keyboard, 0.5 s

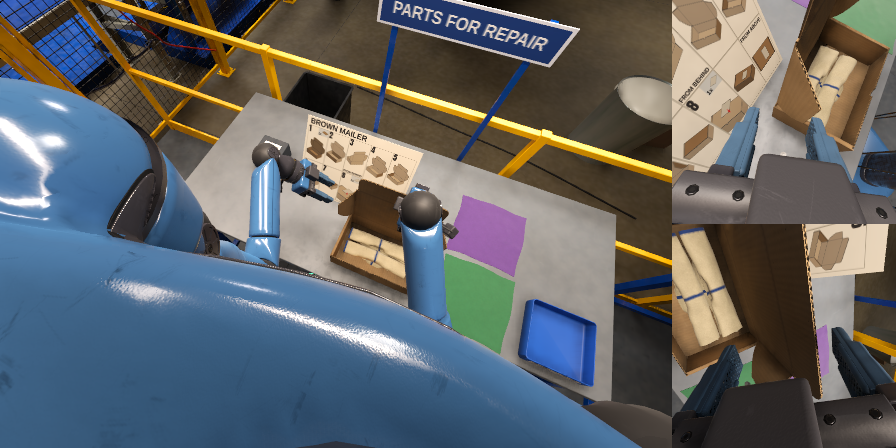R 203 634 318, 20 87 45, 36 -49 79, 94. L -23 721 426, 72 69 -5, -7 0 -100, 50. Base. Camera 962, 0 92 40, 100 0 0

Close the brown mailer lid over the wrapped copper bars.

R> a3 f4 w16 L> d12 f26 w15 k1 e17 l3 x14
